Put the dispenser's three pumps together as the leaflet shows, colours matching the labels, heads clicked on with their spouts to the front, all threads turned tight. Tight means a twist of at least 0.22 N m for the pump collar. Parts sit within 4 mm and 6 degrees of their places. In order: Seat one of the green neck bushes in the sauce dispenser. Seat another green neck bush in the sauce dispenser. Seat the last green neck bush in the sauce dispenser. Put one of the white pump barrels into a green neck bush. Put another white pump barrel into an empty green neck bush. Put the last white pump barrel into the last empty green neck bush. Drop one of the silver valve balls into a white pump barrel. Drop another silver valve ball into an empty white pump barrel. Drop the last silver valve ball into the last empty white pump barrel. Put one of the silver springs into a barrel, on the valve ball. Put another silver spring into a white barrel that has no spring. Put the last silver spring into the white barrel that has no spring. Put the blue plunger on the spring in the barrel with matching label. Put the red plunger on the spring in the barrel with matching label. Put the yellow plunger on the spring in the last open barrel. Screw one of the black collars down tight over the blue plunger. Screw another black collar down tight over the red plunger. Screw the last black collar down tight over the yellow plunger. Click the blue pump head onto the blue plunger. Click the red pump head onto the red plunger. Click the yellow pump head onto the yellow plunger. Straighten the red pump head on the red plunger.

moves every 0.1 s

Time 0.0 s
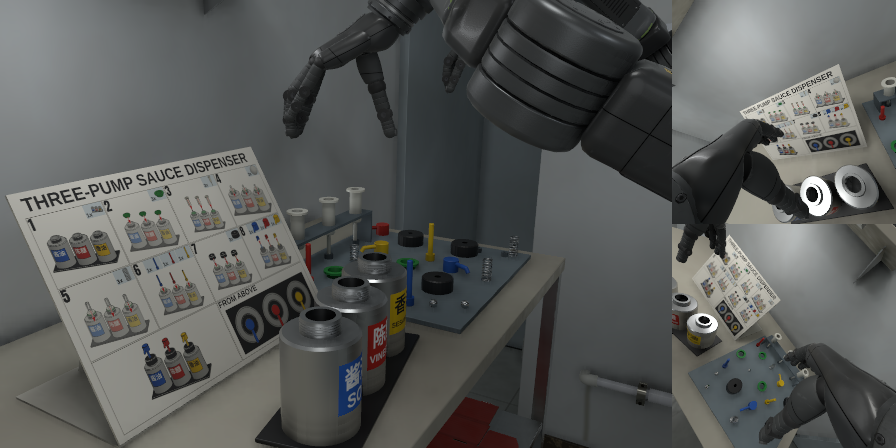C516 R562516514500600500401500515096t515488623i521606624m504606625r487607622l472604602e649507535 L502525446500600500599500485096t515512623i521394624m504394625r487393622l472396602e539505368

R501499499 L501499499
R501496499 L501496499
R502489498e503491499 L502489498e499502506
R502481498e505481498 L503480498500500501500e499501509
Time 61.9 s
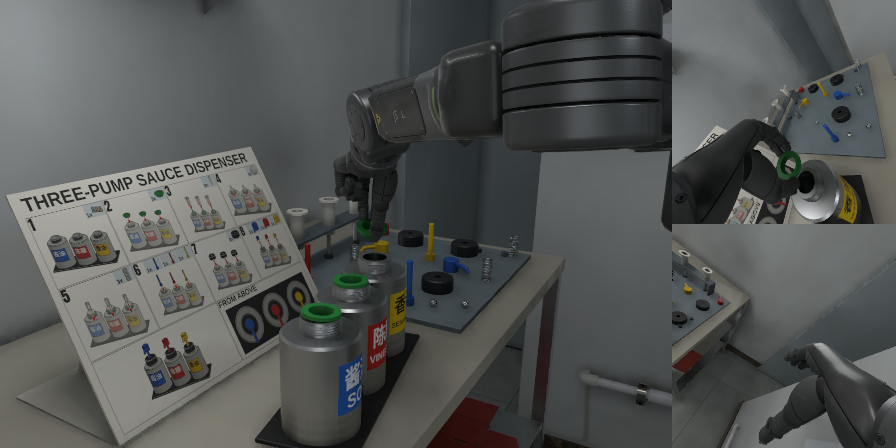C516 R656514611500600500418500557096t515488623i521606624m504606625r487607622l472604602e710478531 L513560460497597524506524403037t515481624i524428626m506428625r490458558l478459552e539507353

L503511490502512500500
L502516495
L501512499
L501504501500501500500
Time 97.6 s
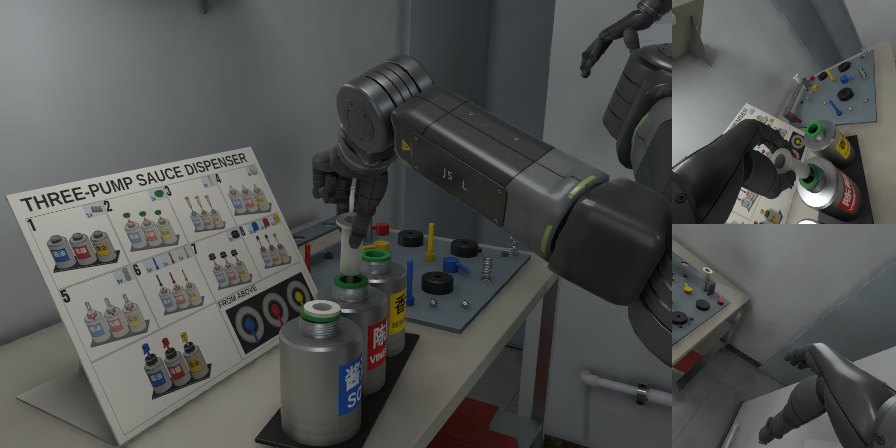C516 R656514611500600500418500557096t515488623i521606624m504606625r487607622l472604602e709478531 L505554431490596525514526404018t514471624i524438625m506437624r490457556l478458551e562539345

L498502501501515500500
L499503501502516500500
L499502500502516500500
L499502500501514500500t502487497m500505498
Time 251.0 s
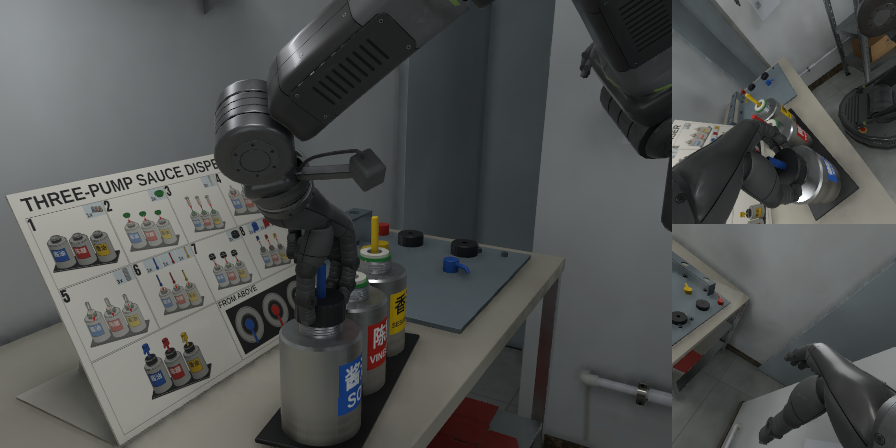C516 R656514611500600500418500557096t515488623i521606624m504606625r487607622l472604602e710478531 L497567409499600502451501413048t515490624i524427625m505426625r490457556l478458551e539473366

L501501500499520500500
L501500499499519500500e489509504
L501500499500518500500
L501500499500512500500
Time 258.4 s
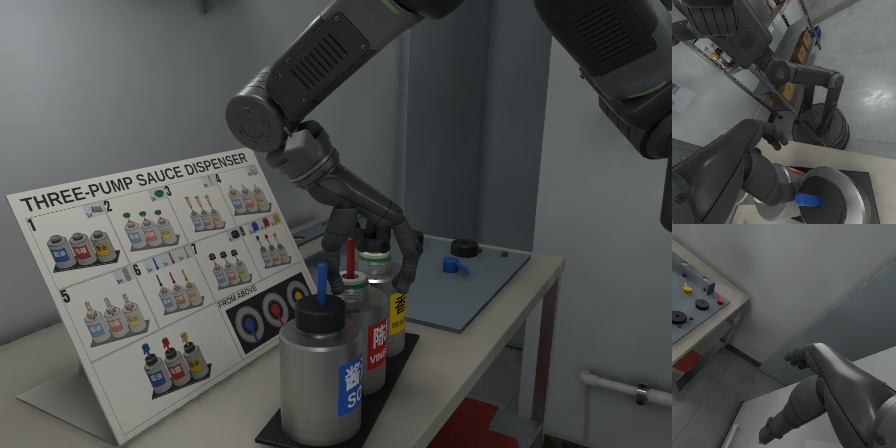C516 R656514612500600500418500557096t515488623i521606624m504606625r487607622l472604602e710478531 L509565415500600501402500481056t512486624i523415625m506415625r490460566l479461560e532476372

L504495498t519505500
L503494497t517507500
L498497494t505506500
L497500494t490502500
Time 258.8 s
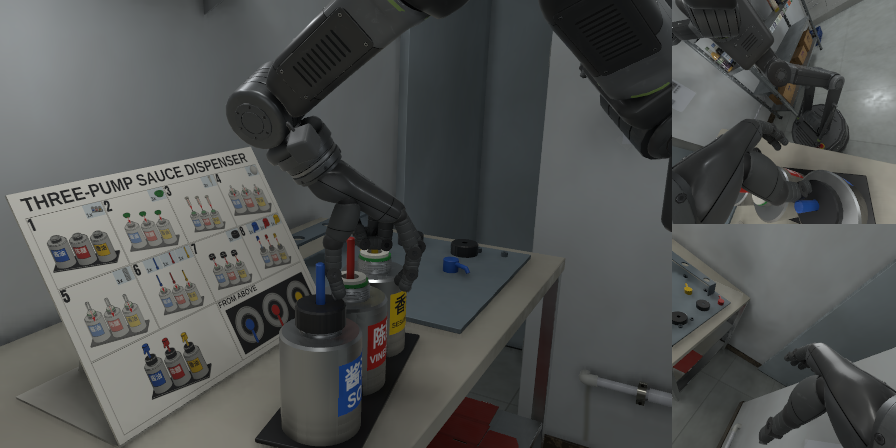C516 R656514611500600500417500556096t515488623i521606624m504606625r487607622l472604602e709478531 L509564413501600500402501479062t528492624i523415625m506415625r490460566l479461560e533476371

L499503496t487500500
L504504495t491500500
L509503489t495500500
L508503482t496499500
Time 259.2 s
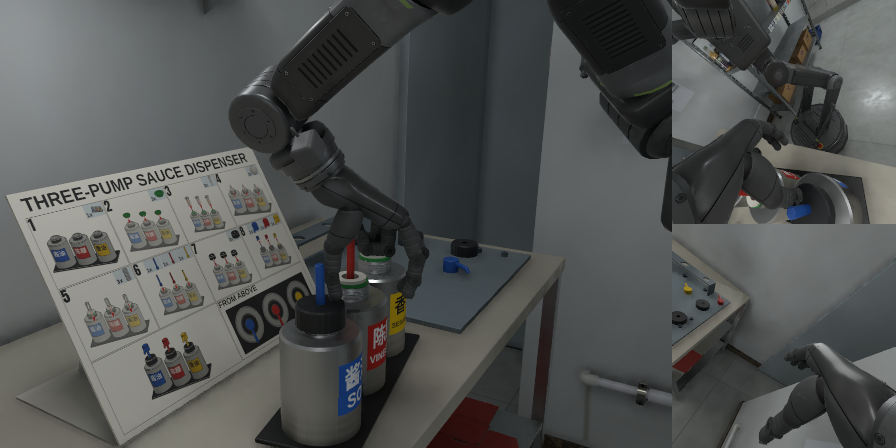C516 R656514611500600500418500557096t515488623i521606624m504606625r487607622l472604602e710478531 L510565411500600500402500479065t514495624i523415625m506415625r490460566l479461560e534475370

L499502477
L488502477t505495500
L479502484t507496501
L474503495t509500501
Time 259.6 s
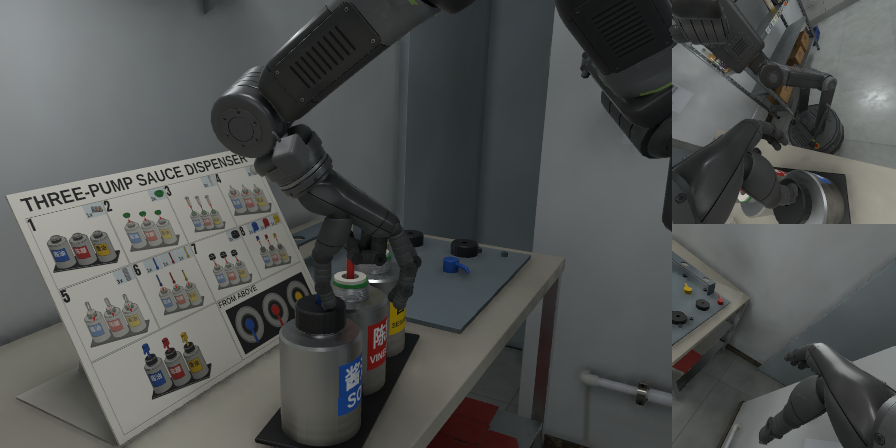C516 R656514611500600500418500557096t515488623i521606624m504606625r487607622l472604602e710478531 L505565404500600500402500479056t511486624i523415625m506415625r490460566l479461560e535475369

L474503506t509503501
L479504516t507507501
L487504524t503510501
L498504527t498512500
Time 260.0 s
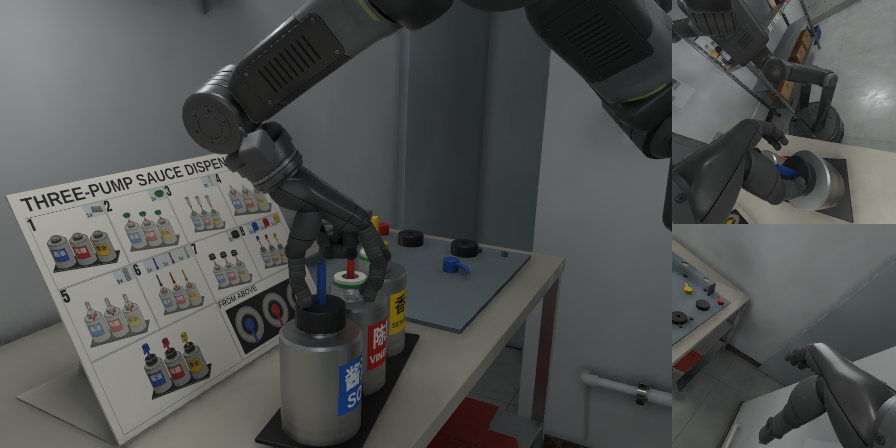C516 R656514611500600500418500557096t515488623i521606624m504606625r487607622l472604602e710478531 L499565410500600499402500479056t524486624i523415625m506415625r490460566l479461560e529479373

L510504525t494512500
L519504519t491510500
L524504510t490506500e507497494
L526503499t489499500
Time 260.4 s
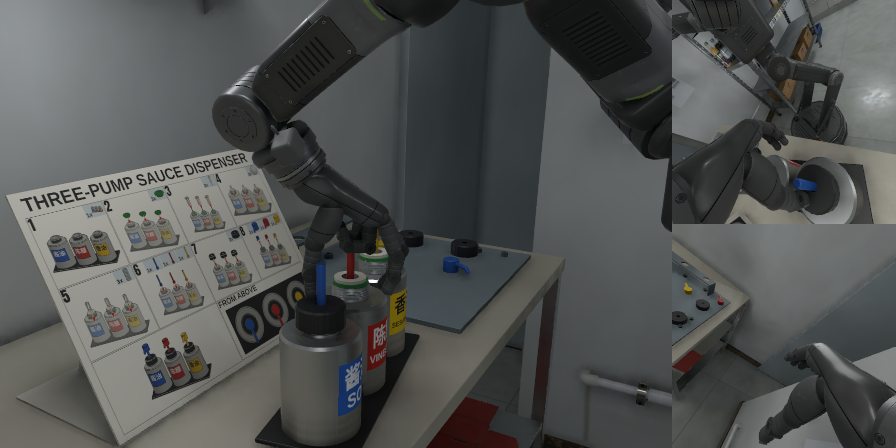C516 R656514611500600500418500557096t515488623i521606624m504606625r487607622l472604602e710478531 L506565415499600499402499479073t518503624i523415625m506415625r490460566l479461560e530478373

L524502488t491494500
L516502479t494490500
L506502474t499489500
L495502475t504488501
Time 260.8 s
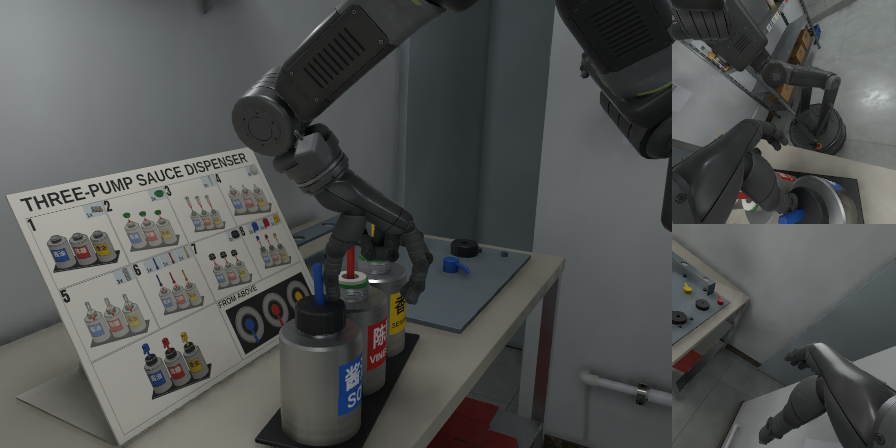C516 R656514611500600500418500557096t515488623i521606624m504606625r487607622l472604602e710478531 L510565409499600500402499479068t505498623i523415625m506415625r490460566l479461560e535475369

L484503479t509490501
L476503488t511493502
L473503497t516499502
L476504508t517506502
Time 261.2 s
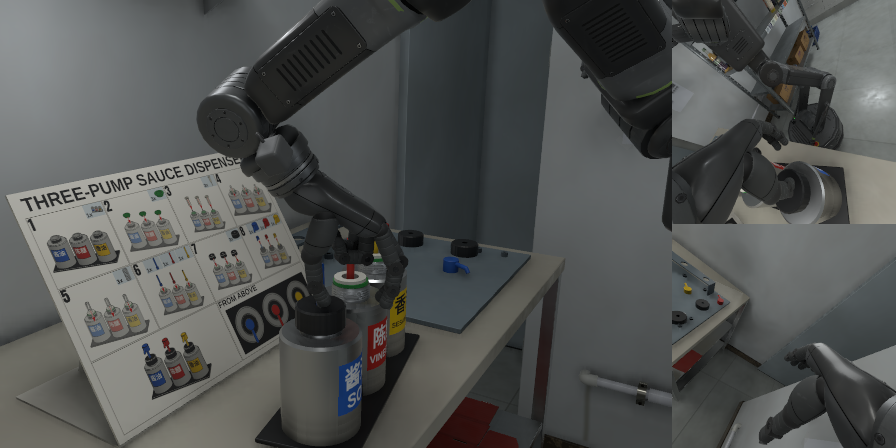C516 R656514612500600500418500557096t515488623i521606624m504606625r487607622l472604602e710478531 L503565405500600501402500480049t508479623i523415625m506415625r490460566l479461560e533477370

L483504517t514511502
L490502518t509516501
L496499513t502518501
L495498503t497517500
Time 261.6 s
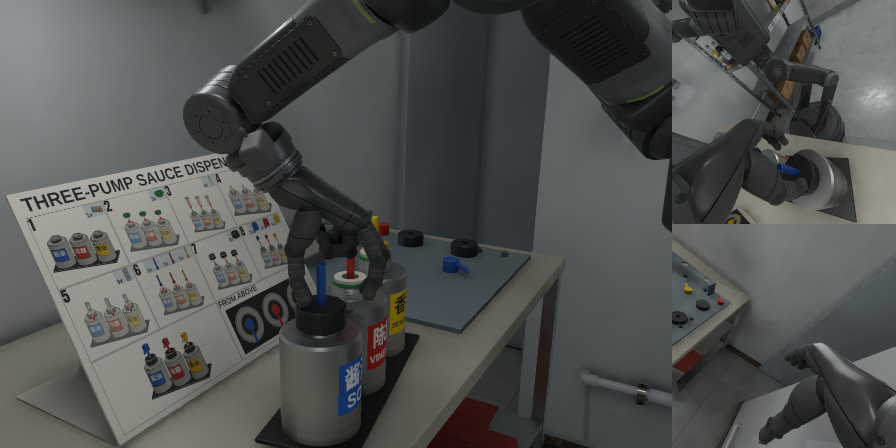C516 R656514611500600500418500557096t515488623i521606624m504606625r487607622l472604602e710478531 L499565410500600500402500479061t524491624i523415625m506415625r490460566l479461560e529480373

L490498494t495513500
L489502490t493501500
L495508494t494495500
L499511498t495494500
